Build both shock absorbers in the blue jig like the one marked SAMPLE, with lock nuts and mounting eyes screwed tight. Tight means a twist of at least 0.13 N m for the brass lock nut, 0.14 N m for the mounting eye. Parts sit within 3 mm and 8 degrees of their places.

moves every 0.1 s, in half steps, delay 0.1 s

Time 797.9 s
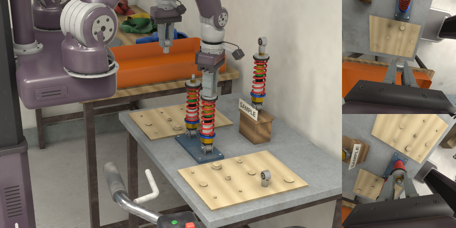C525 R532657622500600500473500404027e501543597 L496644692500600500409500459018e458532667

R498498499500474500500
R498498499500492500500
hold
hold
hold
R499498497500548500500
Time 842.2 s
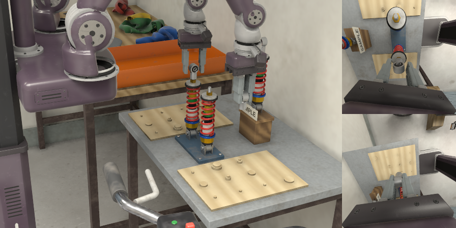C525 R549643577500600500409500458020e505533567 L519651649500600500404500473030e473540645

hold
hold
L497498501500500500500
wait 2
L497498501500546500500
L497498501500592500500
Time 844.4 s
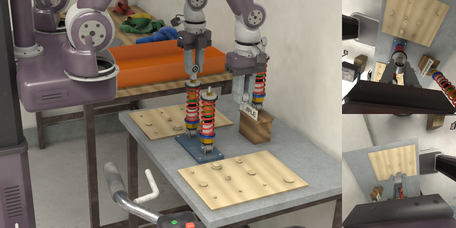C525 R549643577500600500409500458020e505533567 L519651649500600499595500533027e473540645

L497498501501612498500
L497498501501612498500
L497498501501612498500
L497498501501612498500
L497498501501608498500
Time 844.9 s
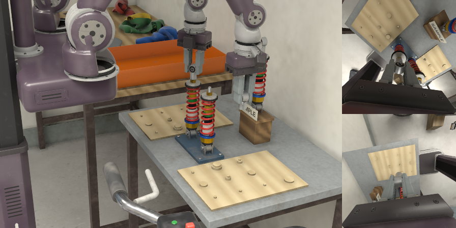C525 R549643577500600500409500458020e505533567 L518651649499600500569500428027e473540645

L497498501501582498500
L497498501501554498515
L497498501501528498514
hold
hold
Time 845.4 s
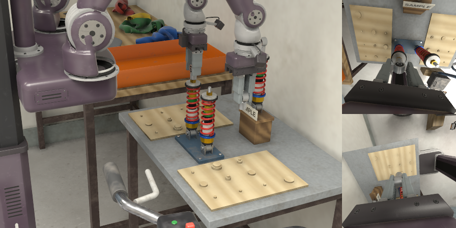C525 R549643577500600500409500458020e505533567 L518651649500600500531500405041e473540645

hold
hold
L498498499498452499500
L498498499498406499500
L497498501500386500500
L497498501500386500500
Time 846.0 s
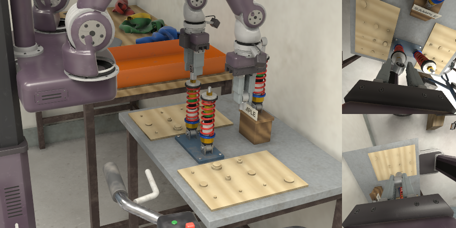C525 R549643577500600500409500458020e505533567 L519651649500600500569500427041e473540645

L497498501500386500500
L497500501500384500500
L498500499500384500500
L498498499498386499500
L497498501498386499500
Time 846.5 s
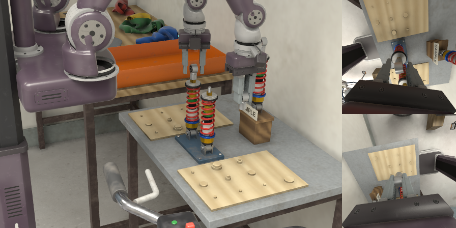C525 R549643577500600500409500458020e505533567 L519651649500600500597500525041e473540645

L497498501500384500500
L496498500499384502500
L498498499498384499500
L498498499500386500500
L497498501500392500500
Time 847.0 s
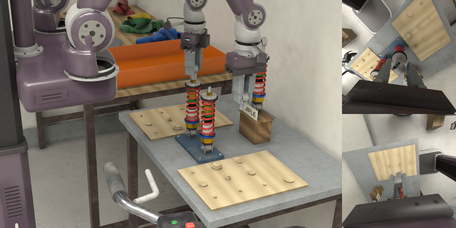C525 R549643577500600500409500458020e505533567 L519651649500600500514500599041e473540645

L497498501498416499500
L497498501498446499460
L497498501500472500500
hold
hold
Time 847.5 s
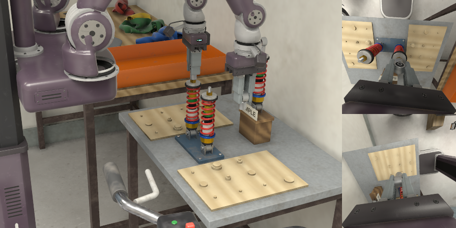C525 R549643577500600500409500458020e505533567 L519651649500600500469500595027e473540645

hold
hold
L497500501500546500500
L497500501500592500500
L497500501500610500500
L497500501502610501500
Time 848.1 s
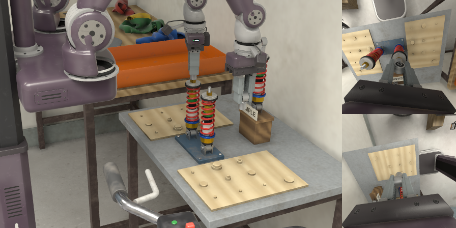C525 R549643577500600500409500458020e505533567 L519651649500600500512500599027e473540645

L497500501502610501500
L497500501501612498500
L497500501501610498500
L497500501503610499500
L497500501503612499500
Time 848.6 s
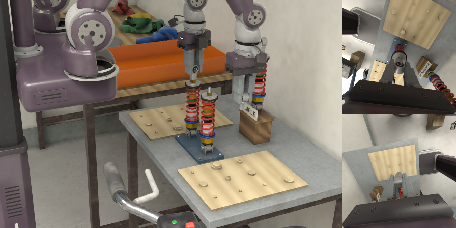C525 R549643577500600500409500458020e505533567 L519651649500600499591500541027e473540645

L497500501500612500500
L497500501500610500500
L497500501501610498500
L497500501501610498500
L497500501501608498500
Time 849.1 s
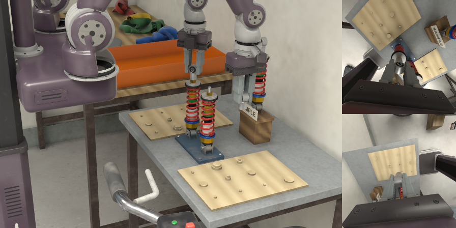C525 R549643577500600500409500458020e505533567 L519651649500600500576500435027e473540645

L497500501501584498500
L497498501500554500500
L497498501500528500500
hold
hold
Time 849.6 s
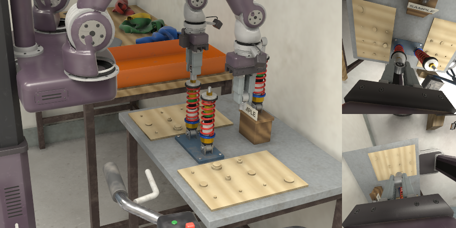C525 R549643577500600500409500458020e505533567 L519651649500600500541500409027e473540645

L497498501500502500515
L497498501500502500514
hold
hold
hold
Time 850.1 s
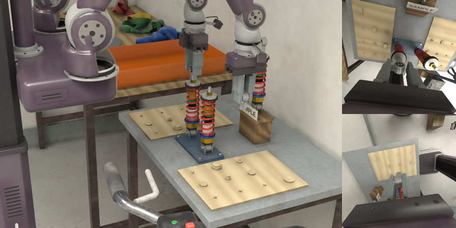C525 R549643577500600500409500458020e505533567 L519651649500600500540500408041e473540645

hold
R488498521 L495482502500492500540
R479498546 L488466508500482500540
R469496569 L474462523501472498540
R461496586 L460466539500466500514
R458496593 L449472549500464500500
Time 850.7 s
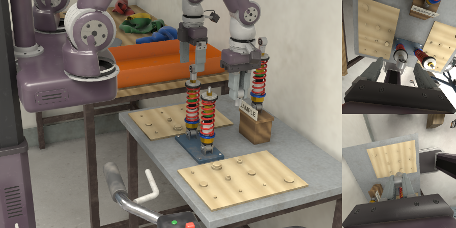C525 R544643590500600500409500458020e502533574 L514644654500600500557500418094e468534647

R459498596 L444478556500462500500
R459498596 L441480561500462500500
R459498596 L440480560499462502500
R460496592 L440480560501462503500
R464498585 L440482560501462503500
